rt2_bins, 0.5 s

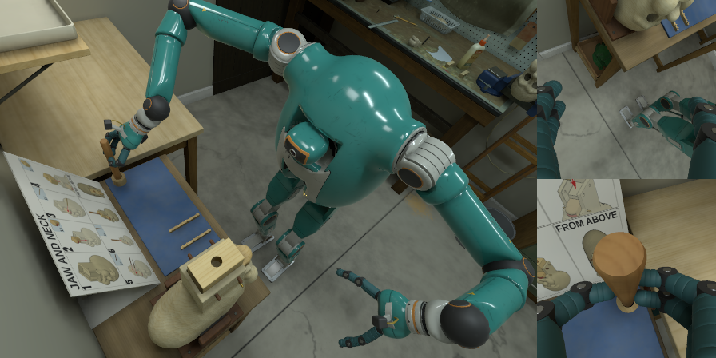R 558 -390 863, 68 -18 -71, -25 -97 0, 14, tips 0 -18 129, 12 13 130, -12 15 131. L 318 361 966, 26 -53 -80, -54 -77 33, 126, tips 0 75 145, 12 -74 147, -12 -74 147. Base. Camera 639 260 1620, -49 -34 -80, -75 63 20

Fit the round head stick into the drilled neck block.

0 127 138 183 127 128 132 254 128 128 128 128 128 128 128 128 128 128 128 128 128 128 128 0 128 128 128 128 128 128 128 128 128 128 128 128
